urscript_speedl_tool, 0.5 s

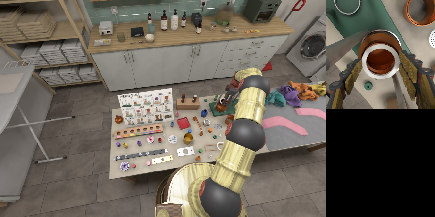R 524 949 680, 0 100 0, -36 0 -93, 70. Base. Camera 1895, 0 85 53, 100 0 0

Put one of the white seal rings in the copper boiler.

speedl(in_tool([-0.003, -0.002, 0.017, -0.01, -0.02, 0.02]), a=5)
rq_move(141)
set_base([0.000, 0.000, 0.000])
